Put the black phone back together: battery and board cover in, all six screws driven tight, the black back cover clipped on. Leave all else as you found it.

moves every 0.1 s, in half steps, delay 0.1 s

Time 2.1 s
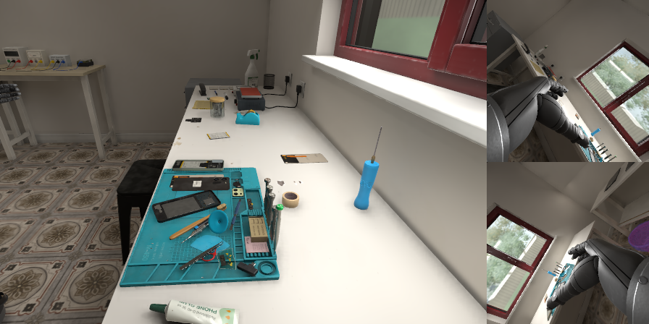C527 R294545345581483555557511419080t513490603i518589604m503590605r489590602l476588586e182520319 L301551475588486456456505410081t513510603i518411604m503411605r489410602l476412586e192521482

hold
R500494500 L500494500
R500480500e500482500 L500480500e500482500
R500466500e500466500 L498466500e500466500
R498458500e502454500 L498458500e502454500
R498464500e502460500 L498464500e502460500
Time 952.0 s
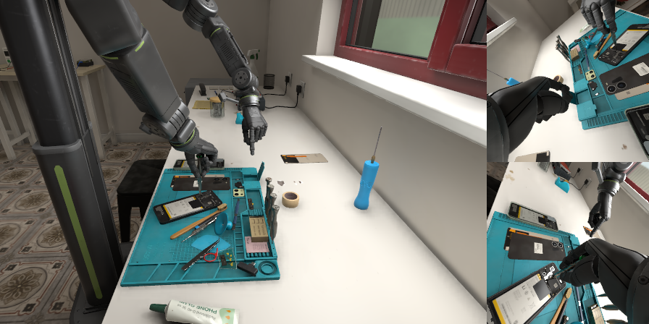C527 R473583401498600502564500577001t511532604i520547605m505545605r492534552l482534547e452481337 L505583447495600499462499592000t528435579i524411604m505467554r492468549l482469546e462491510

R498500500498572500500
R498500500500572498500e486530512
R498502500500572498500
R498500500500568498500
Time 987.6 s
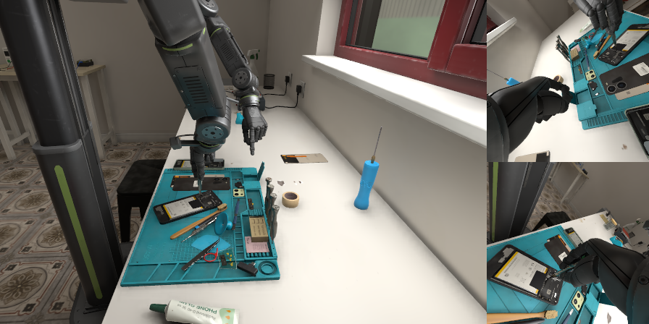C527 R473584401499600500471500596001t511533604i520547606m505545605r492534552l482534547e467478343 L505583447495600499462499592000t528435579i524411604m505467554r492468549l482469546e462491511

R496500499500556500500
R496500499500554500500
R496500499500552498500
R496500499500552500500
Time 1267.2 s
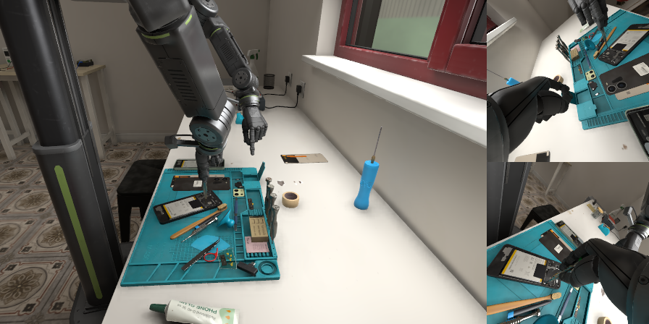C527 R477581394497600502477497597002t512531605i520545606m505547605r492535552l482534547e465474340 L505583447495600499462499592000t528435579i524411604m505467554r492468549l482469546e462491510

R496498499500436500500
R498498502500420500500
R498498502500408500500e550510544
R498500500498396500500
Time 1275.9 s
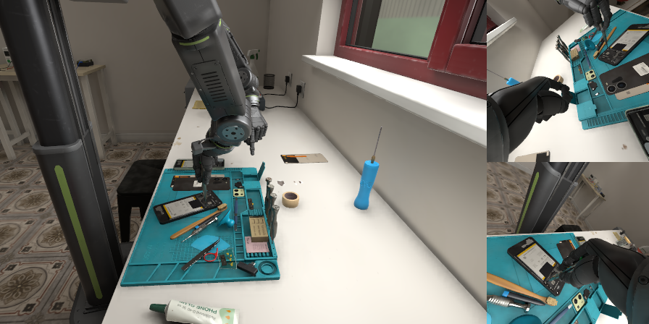C527 R477583394497600500445498584002t512531605i520545606m505548605r492535552l482534547e471477345 L505583447495600499462499592000t528435579i524411604m505467554r492468549l482469546e462491511

R500500502500544498500
R498500502500542498500
R498500502500540498500
R498500502500538500500
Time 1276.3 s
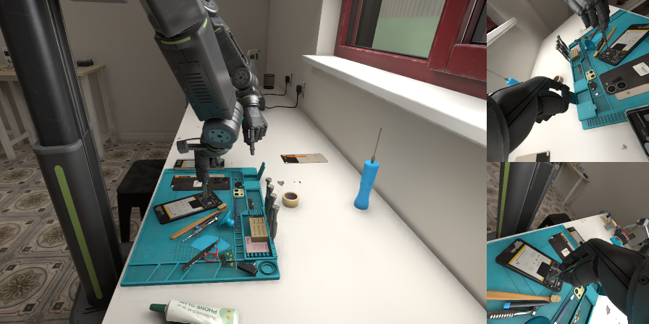C527 R477583394497600500466499594002t512531605i520545606m505548605r492535552l482534547e468476342 L505583447495600499462499592000t528435579i524411604m505467554r492468549l482469546e462491511

R500500502500534500500
R500500500500528500500
R500500500500520500500
hold
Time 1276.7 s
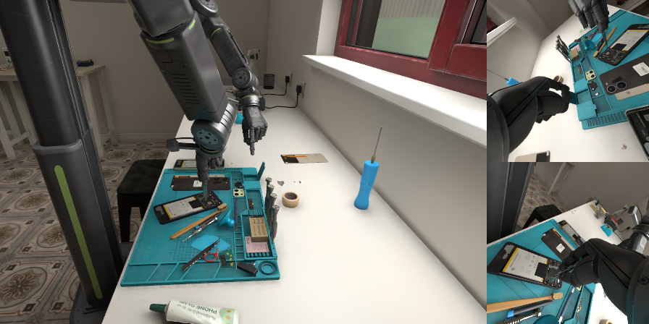C527 R477583394497600501482499598002t512531605i520545606m505548605r492535552l482534547e465476340 L505583447495600499462499592000t528435579i524411604m505467554r492468549l482469546e462491511

R498500502
hold
hold
hold
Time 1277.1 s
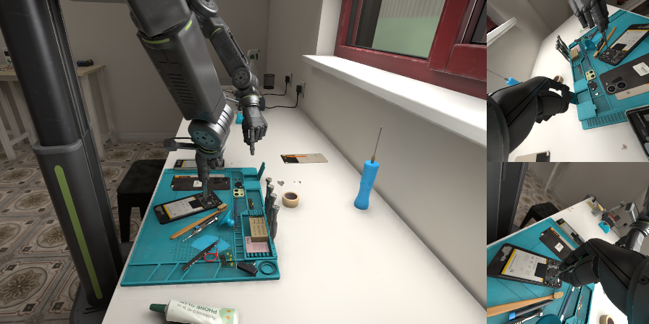C527 R477583394497600501484498599002t512531605i520545606m505548605r492535552l482534547e465476340 L505583447495600499462499592000t528435579i524411604m505467554r492468549l482469546e462491511

R498496502
R498494502
R498488502
R498486502500496498500
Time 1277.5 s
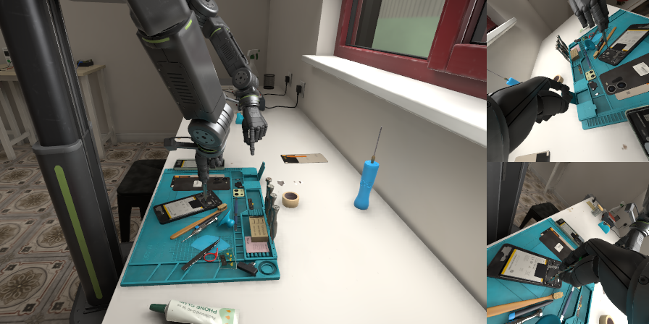C527 R477582394497600501484498599002t512531605i520545606m505547605r492535552l482534547e465475340 L505583446495600499462499592000t528435579i524411604m505467554r492468549l482469546e462491511

R496488499500482498500
R496492499500466500500
R496496499500448500500
R498498500500436500500
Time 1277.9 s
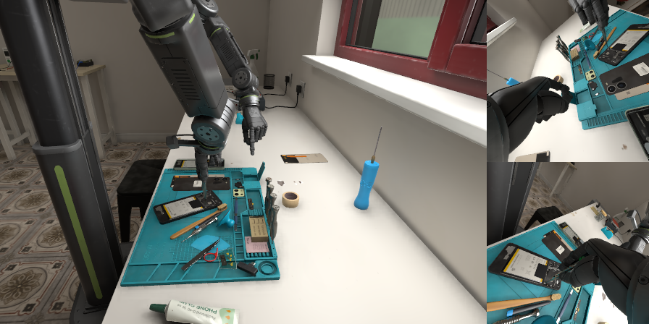C527 R477581394497600501470498595002t512531605i520545606m505547605r492535552l482534547e467474341 L505583447495600499462499592000t528435579i524411604m505467554r492468549l482469546e462491511

R496500497498422500500
R498500500498410502500
R498498500498396502500
R498498500498384500500
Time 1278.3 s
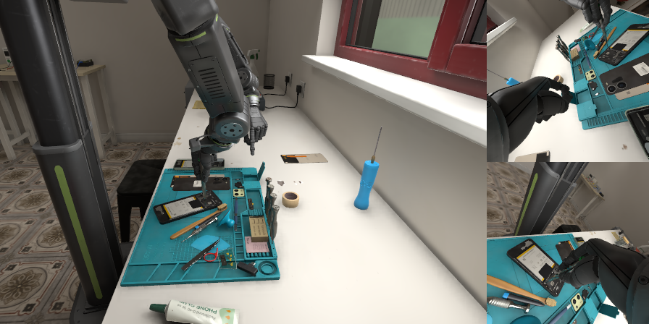C527 R476581394497600499430498571002t512531605i520545606m505547605r492535552l482534547e473476346 L505583447495600499462499592000t528435579i524411604m505467554r492468549l482469546e462491511

R498498498498374500500e562512570
R500498498498368500500
R502498498498368500500
R502498498498372500500
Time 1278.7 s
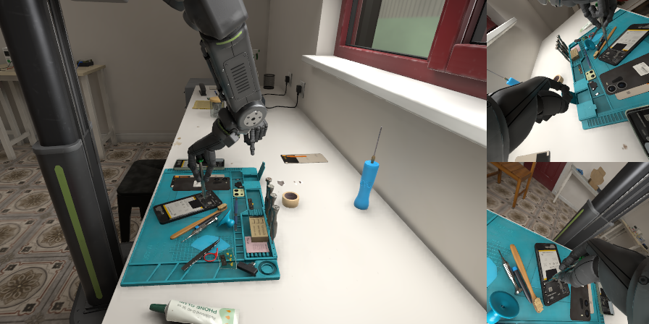C527 R477581393499600498400499508002t512531605i520545606m505547605r492535552l482534547e482478357 L506583447495600499462499592000t528435579i524411604m505467554r492468549l482469546e462491510

R500498500498380500500
R500498502498390500500e538504565
R500500502498402500500
R500500502498414500500
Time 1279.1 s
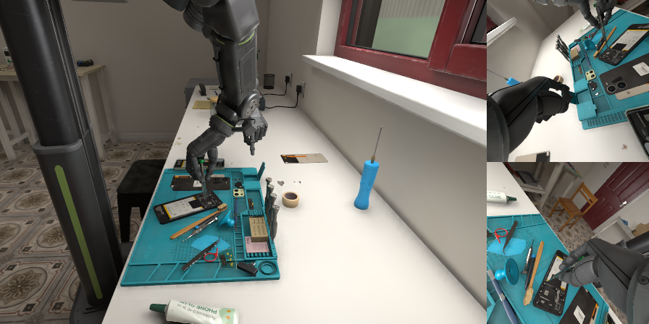C527 R477581393501600497415499448002t513531605i520545606m505547605r492535552l482534547e488478367 L505583447495600499462499592000t528435579i524411604m505467554r492468549l482469546e462491510

R500500502498428500500
R498498502498440498500
R498498502498460498500
R498498502500478498500
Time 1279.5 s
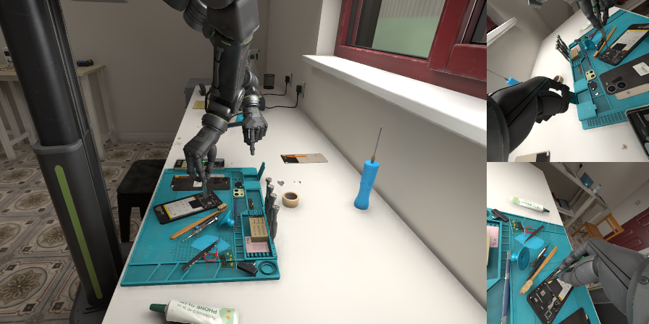C527 R477581393502600497439499421002t513531605i520545606m505547605r492535552l482534547e491479372 L506583447495600499462499592000t528435579i524411604m505467554r492468549l482469546e462491510

R496498501500492500500
hold
hold
hold
hold
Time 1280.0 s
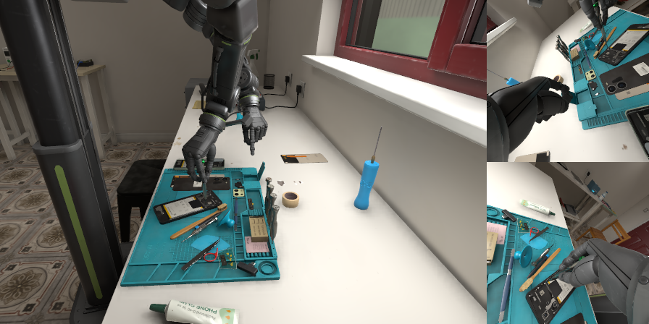C527 R477581393502600497442499419002t513531605i520545606m505547605r492535552l482534547e491479372 L506583447495600499462499592000t528435579i524411604m505467554r492468549l482469546e462491510

R498502502
R498504500
R498506502
R498506502
R498506502t500504499
